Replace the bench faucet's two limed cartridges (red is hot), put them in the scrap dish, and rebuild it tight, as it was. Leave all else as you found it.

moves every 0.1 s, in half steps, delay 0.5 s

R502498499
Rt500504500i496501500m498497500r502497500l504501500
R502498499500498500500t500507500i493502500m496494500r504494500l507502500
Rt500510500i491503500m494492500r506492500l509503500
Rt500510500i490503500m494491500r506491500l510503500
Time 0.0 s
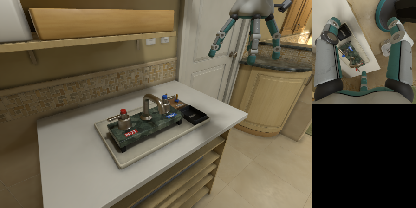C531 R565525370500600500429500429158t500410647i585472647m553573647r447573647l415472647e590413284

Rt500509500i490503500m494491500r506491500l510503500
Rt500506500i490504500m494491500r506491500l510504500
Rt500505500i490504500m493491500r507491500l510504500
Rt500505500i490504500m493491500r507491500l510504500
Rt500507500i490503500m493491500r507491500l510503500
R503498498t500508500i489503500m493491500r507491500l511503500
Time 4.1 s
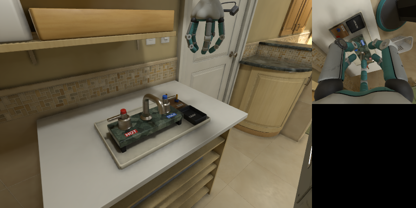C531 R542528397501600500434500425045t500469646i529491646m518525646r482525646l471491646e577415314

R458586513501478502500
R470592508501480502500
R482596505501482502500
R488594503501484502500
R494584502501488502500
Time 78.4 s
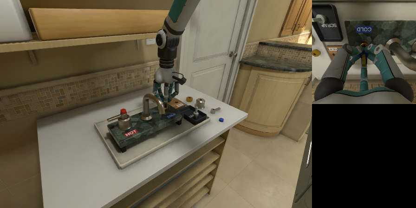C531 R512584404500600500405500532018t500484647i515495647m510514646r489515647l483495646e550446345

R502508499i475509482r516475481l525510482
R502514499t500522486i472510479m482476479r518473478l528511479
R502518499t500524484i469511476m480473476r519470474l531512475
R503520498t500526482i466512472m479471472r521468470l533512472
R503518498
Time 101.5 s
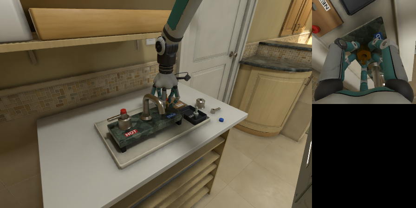C531 R512589404500600500438500422045t500469646i530490646m518525646r482525647l471490647e548450348

R502498499501462502500
hold
R502498499500498500500
hold
Rr501499500l501501500
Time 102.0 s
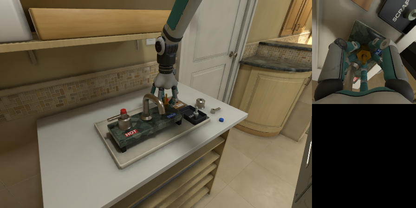C531 R512589404500600500523500403045t500469646i530490646m518525646r482525647l471490647e548450348

Rt500504500i497501500m498497500r503497500l504502500
R504498499500502500500i496501500m497496500r503496500l505502500
Rt500504500r503496500l505502500
R502498499500502500500t500505500i496502500m497496500r503496500l505502500
R502498499500508500500i496502500m497496500r500499500l505502500
R502498499500518500500t500504500i496502500m497496500r500500499l501500499
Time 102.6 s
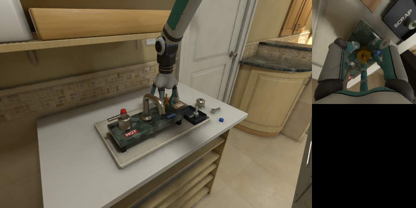C531 R512589404500600500534500406045t500469646i530490646m518525646r482525647l471490647e548450348

R503498501500538500500t500499500i496501500m500500499l500500499
R502498499501560502500t500499500i498500500
R502500499501580502500t500505498i494502497m494493496r505493497l510503497
R502500499500596500500t500512495i487505493m489486492r510486493l517505492
R502498499500604500500t500515493i482507490m486482489r512483490l521506489
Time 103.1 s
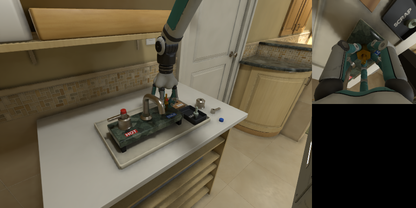C531 R512589404500600500531500405035t500475647i525492646m515521647r485521647l476492647e548450348

R502498499500604500500t500515493i481508489m485481488r513483489l522507488
R502498499500604500500m485481488
R502498499500606500500t500514493
R502498499500606500500l521506488
R502498499500606500500
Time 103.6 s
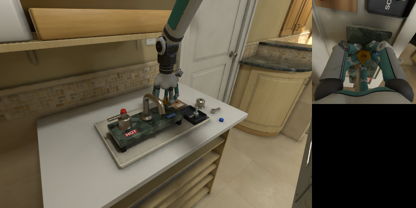C531 R512589404500600500472500404032t500477646i522492646m515520647r486520646l478493647e548450348

R502498499500606500500
R502498499500606500500
R503498501500606500500
R503498501500604500500
R503498501500604500500
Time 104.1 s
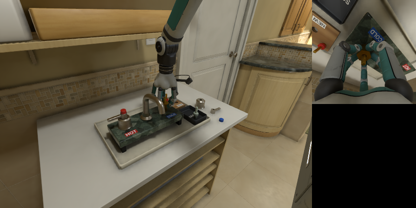C531 R512590404500600500405500468031t500478646i521491646m515520647r486519646l479494646e548450348

R503498501500606500500
R503498501500606500500
R503498501500606500500
R503498501500606500500
R503498501500606500500i482509490
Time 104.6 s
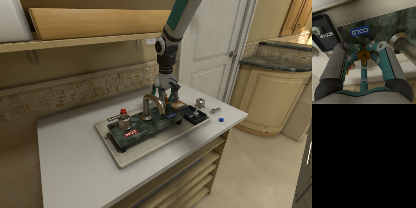C531 R512590404500600500420500560031t500478646i521491646m515520647r487519646l479494646e548450348

R504498499500604500500
R504498499500604500500
R504498499500606500500
R504498499500608500500
R504498499500610500500
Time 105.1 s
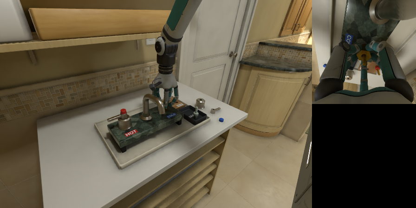C531 R512590404500600500504500600031t500478646i521491646m515519647r487519646l479493646e548450348

R504498499500610500500
R504498499499610498500i483510489m485481487
R504498499499610498500
R503498498500608500500
R503498498500590500500
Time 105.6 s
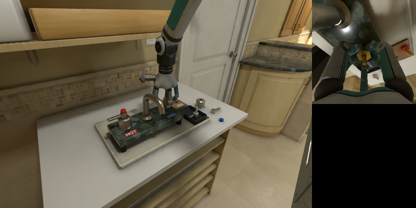C531 R512590404500600500585500553031t500478646i521491646m515519647r487519646l479493646e548450348

R503498498500566500500
R503498498500540500500
R503498498500518500500
hold
hold
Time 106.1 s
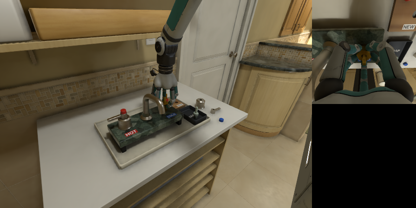C531 R512590404500600500590500457031t500478646i521492646m515519647r486519646l479493646e548450348

R503498498500498500500t500510495i488507493m490486491r509489493l515505492
R503498498500496500500t500503499i496502498m497496498r503497498l505501498
Rt500499500i501500500m500501500r500501500l499500500
R503498498500492500500
R503498498500472500500t500499500m500501500r500501500
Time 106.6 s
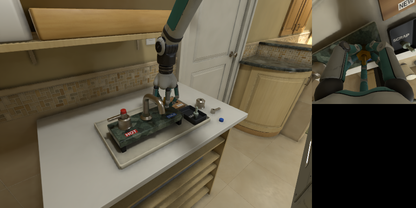C531 R512590404500600500571500430031t500478646i521492646m515519647r486519646l479493646e548450348

R502498499500450500500i501500500m501500500r500501500l500500499
R502498499500424500500t500497499i503499499m502502499r498503499l497500499
R502498499500404500500t500494500i506498500m503504500r497505500l494498500
R502498499500394500500t500494500i505499500r496506500l493499500
R503498501500392500500i504500501r498503501l495499500
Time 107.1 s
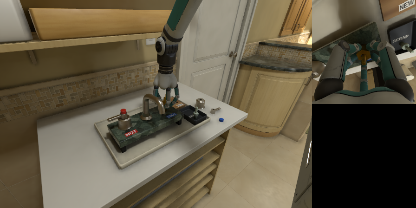C531 R512590404500600500575500434035t500476647i523491646m516521647r485520646l477492647e548450348

R503498501500392500500m500501500r500500501l498500500
R502498499498392501500
R502498499498392501500l501500500
R502498499500392500500
R502498499500392500500
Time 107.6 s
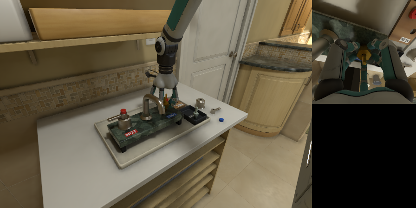C531 R512590404501600500600500507046t500470647i528490646m518524647r482526646l471491646e548450348

R502498499500392500500
R502498499500392500500
R502498499500392500500
R502498499500392500500
R503498501500392500500
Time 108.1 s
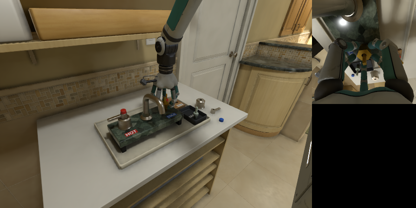C531 R512590404501600500549500587046t500469647i529490647m518525647r482525647l470491646e548450348

R502498499500392500500
R502498499500392500500
R502498499500392500500
R503498501500392500500
R502498499500392500500
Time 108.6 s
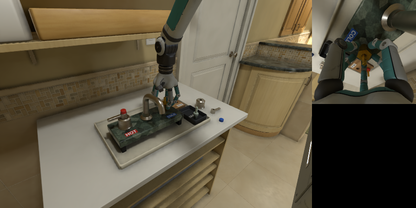C531 R512590404501600500454500589046t500469647i529490647m518525647r482525647l470491646e548450348

R502498499500392500500
R502496499500392500500
R502496499500392500500
R502498499500392500500
R502498499500392500500
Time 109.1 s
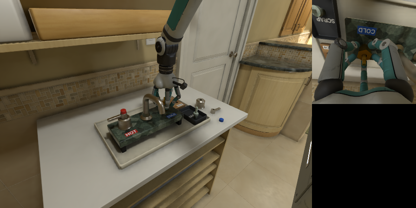C531 R512590404500600501400500510046t500469647i529490647m518525647r482525647l470491646e548450348

R502498499500392500500
R502498499500392500500
R502498499500392500500
R502498499500410500500
R502498499500434500500
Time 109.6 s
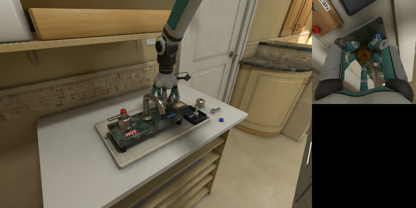C531 R512589404500600500437500422046t500469647i529490647m518525647r482525647l470491646e548449348

R502498499500462500500
hold
hold
Rt500501500i499500500m499499500r501499500
R503498498t500505500i496501500m497497500r503496500l503501500
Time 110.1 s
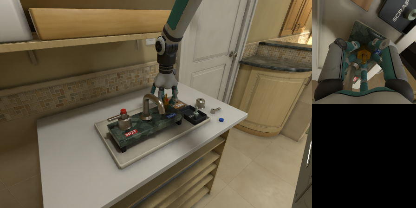C531 R512589404500600500523500403046t500469647i529490647m518525647r482525647l470491646e548450348

R503498498500502500500i495502500m497496500r503495500l504501500
R504498499500504500500t500505500m497496500r503495500l504501500
R503498501500512500500t500505500i495502500m497496500r504495499l504501500
R502500499500522500500t500505500i495502500m497496500r504495500l502500500
R502500499500544500500t500501500i495502500m497496500r501499500l500499500
R502498499500566500500i495502500m497495500
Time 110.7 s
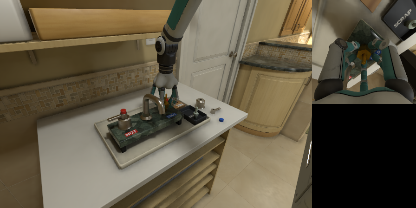C531 R512589404500600500533500406043t500470647i528491647m517524647r483524647l471491646e548450348

R502500499500586500500t500506497i495502497m497495497r504493496l506502497
R502500499501598502500t500512495i488504493m492490493r509485492l515505494
R500500500501604502500t500517492i481507488m488484488r513479487l521507489
R501498502500606500500t500516492i481507488m487484488r513478486l521507489
R503498501500606500500l519507490
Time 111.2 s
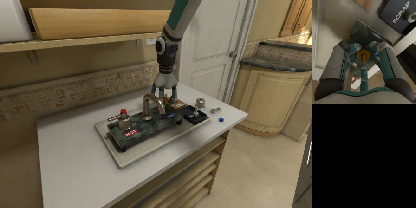C531 R512589404500600500515500401032t500475648i522493647m514519647r487520648l474492647e548450348

R503498501500606500500r511478487
R503498501500606500500
R503496501500606500500i482507489m486485488r510478487
R503496501500604500500
R503498501500604500500
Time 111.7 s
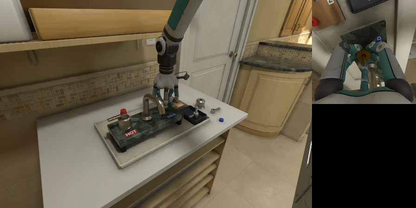C531 R512590404500600500434500425029t500478646i520493646m513517646r488521647l476492646e548450348

R504498502500606500500
R504496502500606500500
R506498501500606500500
R506498501500606500500
R506496501500606500500
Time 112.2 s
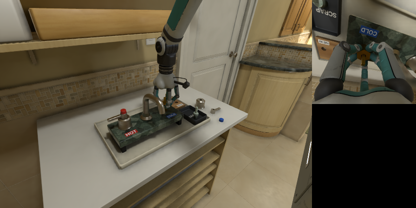C531 R512590404500600500401500512029t500478646i520493646m513517646r488521647l476492646e548450348

R506498501500604500500i482508489r509477486
R507498500500604500500
R506496498500606500500
R506498498500606500500
R506498498500606500500
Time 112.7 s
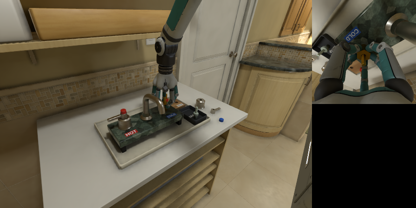C531 R512590404500600501454500589029t500478646i520493646m513517646r488520647l476492646e548450348

R506496498500606500500
R506498498500608500500m485485488l518508490
R505498497500610500500
R505496497500610500500
R505498497500610500500
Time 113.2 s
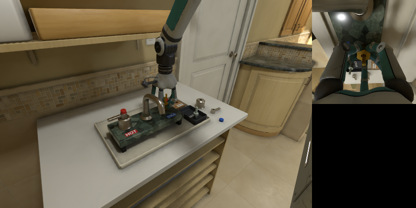C531 R512590404501600500547500589029t500478646i520494646m513517646r488520647l476492646e548450348

R505498497500608500500
R504496495500604500500
R502496496500584500500
R502498496500560500500
R502496496500532500500
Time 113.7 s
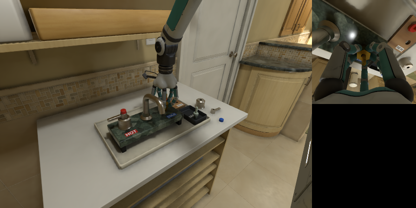C531 R512590405500600500600500509029t500478646i520494646m513517646r488520647l476492646e548450348

R502496496500512500500i483508490m485486489r509476487l518509491
hold
hold
Rt500508496i490504495m492492494r506486493l511506495
R501498497500496500500t500501500i499500500m500499500r501499500l501501500
